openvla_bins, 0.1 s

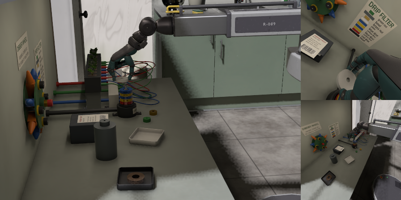R -118 -92 1760, 2 94 33, -100 1 1, 45, tips 15 15 122, 23 75 123, 7 74 123, -8 28 67, -17 30 58. Camera 1486, -2 -94 -33

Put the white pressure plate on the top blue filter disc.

129 111 132 128 124 127 82 128 128 128 128 128 128 128 128 128 128 128 127 128 128 128
